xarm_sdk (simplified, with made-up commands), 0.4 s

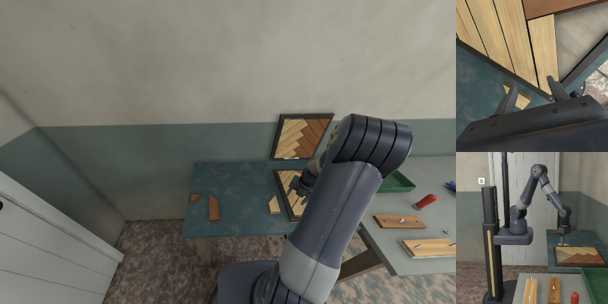R 420 -198 75, 6 6 -100, -64 -77 -9, 63. Base. Camera 25 149 733, 75 -3 -66, -4 -100 0
arm.set_servo_cartesian([420.2, -197.5, 74.9, -175.1, -0.1, -39.7])
arm.set_gripper_position(485)
base.move(0.0, 0.0, 0.0)

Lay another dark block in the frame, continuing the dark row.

arm.set_servo_cartesian([419.6, -72.5, 76.3, -176.6, 0.2, -26.0])
base.move(-0.1, 0.1, 0.0)
